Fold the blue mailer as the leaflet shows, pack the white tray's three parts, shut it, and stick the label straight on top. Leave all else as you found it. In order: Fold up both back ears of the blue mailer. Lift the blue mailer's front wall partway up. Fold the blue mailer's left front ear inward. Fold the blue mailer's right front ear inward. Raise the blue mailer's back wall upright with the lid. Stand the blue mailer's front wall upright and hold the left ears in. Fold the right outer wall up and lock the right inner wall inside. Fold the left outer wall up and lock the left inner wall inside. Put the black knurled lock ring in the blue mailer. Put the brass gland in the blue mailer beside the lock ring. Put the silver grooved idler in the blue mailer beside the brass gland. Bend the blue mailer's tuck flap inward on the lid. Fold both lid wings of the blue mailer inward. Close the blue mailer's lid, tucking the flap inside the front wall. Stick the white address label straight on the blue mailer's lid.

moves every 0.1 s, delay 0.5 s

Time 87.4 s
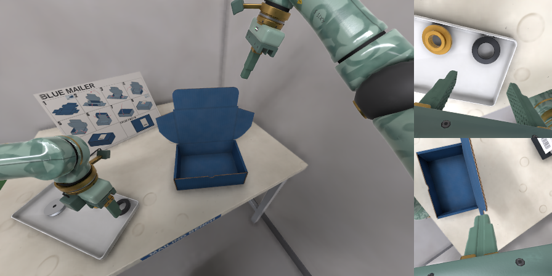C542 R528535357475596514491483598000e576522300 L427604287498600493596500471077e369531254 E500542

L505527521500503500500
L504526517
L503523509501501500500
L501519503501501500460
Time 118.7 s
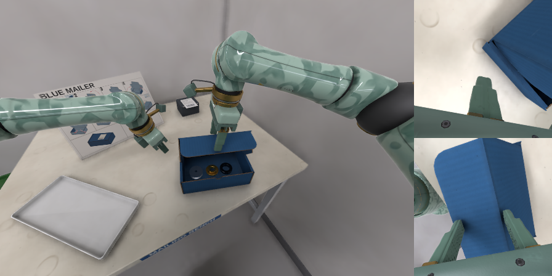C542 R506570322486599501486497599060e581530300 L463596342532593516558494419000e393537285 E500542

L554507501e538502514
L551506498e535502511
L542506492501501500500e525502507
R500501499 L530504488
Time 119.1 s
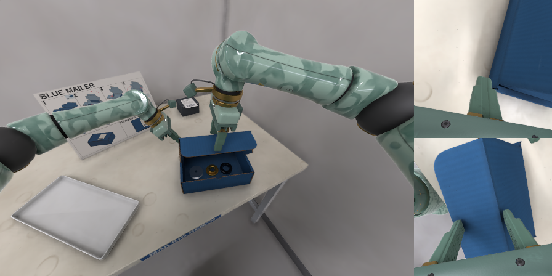C542 R506570322486599501486497599060e581530300 L476600357556582509520497402000e408550293 E500542

R500508498504500500500 L516502490
R501516497508501501500 L508502494
R501521498509502501500
R501522499510501501500
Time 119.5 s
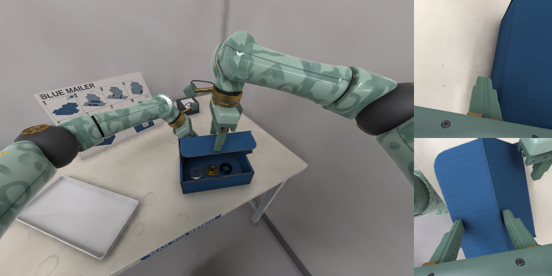C542 R506570323486599501486497599060e581530300 L497604359557582509518498402000e422551298 E500542

R501522501510501501500
R501522502509501501500
R500522505508501501500
R500522507507501501500
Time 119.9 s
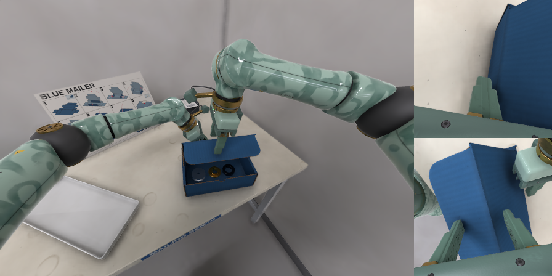C542 R507575322485599508487490599061e584534300 L503605356557582508517498401000e423552299 E500542

R500522507505501501500
R500522505503500500500 L500499499
R501522501
R501521497
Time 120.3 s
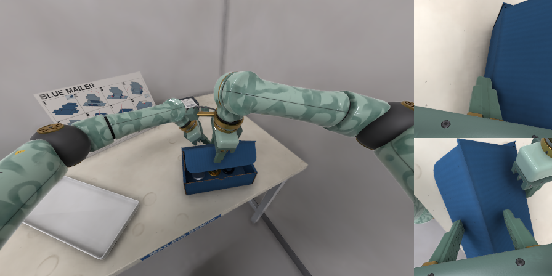C542 R507584322484597521489477597061e586541299 L503605356557582509517499401000e423552299 E500542

R501515496501501500500
hold
hold
hold
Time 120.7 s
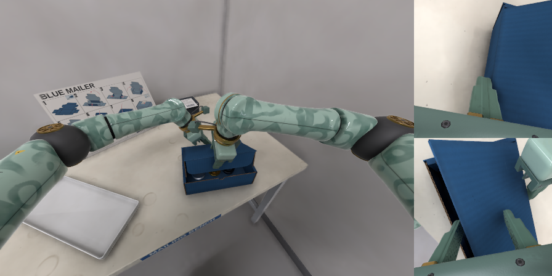C542 R506592324483595526489472595061e587548298 L503605356557582509517499402000e423552299 E500542

R505506499489498498506 L479496503499500500500
R509508496480496497500 L457492507499499500500
R508507496475496497500 L445487510500498500500
R505506496475496497500 L448484510
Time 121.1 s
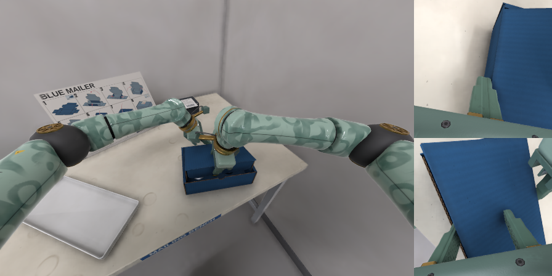C542 R507596323483594528490470595062e587550298 L503605356557582509517499402000e423552299 E500542

R503507498476497497500 L453478510e476487492
R502509499479498497500 L455474511500499501533
R501509499486499498500 L455475517506497503500
R501508499493499499500 L456479524512494506500
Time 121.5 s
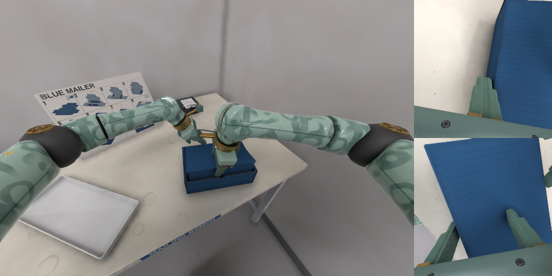C542 R509598322485598512485486598070e587549298 L492603358557582510519499402000e414551296 E500542

R501506498496500499500 L461486530518491510500
R501504498 L467494535522489512500
R501493499498502499500 L470497537525489513500
R501481501499505499474 L470496536525489513500
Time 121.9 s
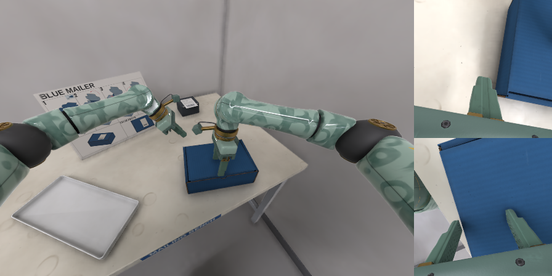C542 R510601321490598481481516597067e580548300 L471593362556582512520500402018e404545292 E500542

R500477506500516498500 L470493535525488512500
R499481511502527497500 L470493534525488512500
R499488516503535496500 L470493534526489513500
R500493518504539495500 L472493531524490512500e503509502
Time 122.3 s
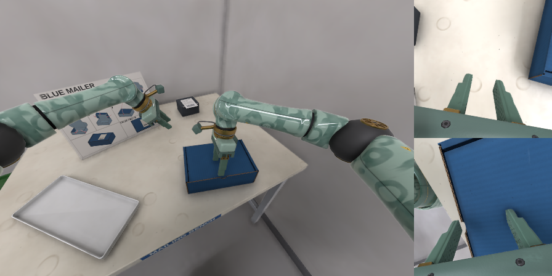C542 R510601321491597479481519596068e580548300 L455588375540582541531530410033e398543289 E500542

R501496519505541495500e499488500 L484495519516493507500e503506502
R501496518505542495500 Le502503501
R501496518505542495500 L501499500
R502497518505541495500
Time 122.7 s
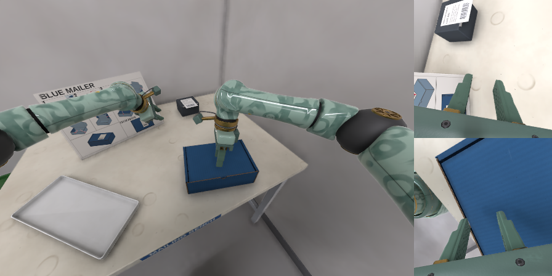C542 R510593325489598483509518598041e580540301 L442586390517567573535565432033e397544288 E500542

R502497519504541495500
R502497517504539495500
R501497510503525497500
R501498503
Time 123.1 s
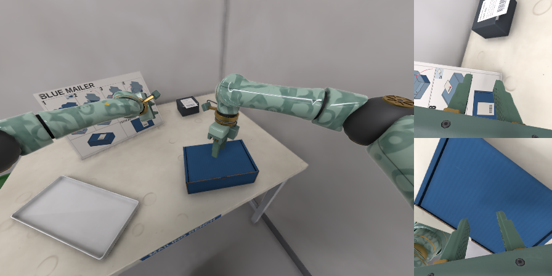C542 R510591333490599497565509576041e579534301 L436584397505553584534579448033e397545288 E500542

hold
hold
hold
hold
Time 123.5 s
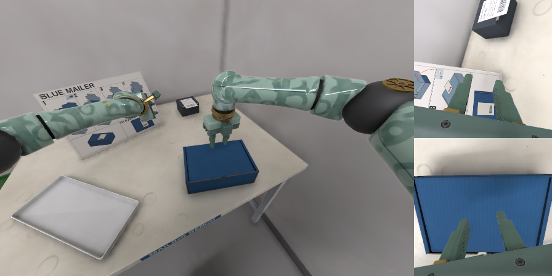C542 R511591340498600506596500529041e574528301 L436584397505553585534579448033e398545288 E500542

R500500499
R500500498
hold
hold
